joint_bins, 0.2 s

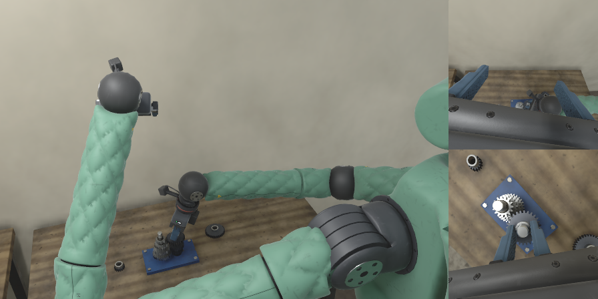R joints 63 -16 -79 81 -131 85 30, 601 500 921, 19 29 -94, 86 -51 1, 24. L joints 9 71 41 126 -98 91 13, 563 587 1381, 80 -11 -59, -20 -98 -8, 110. Torso joints 711. Camera -438 647 1852, 82 -25 -52, -30 -95 -2

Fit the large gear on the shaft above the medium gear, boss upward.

127 128 126 127 127 126 128 30 128 128 128 128 128 128 128 255 128
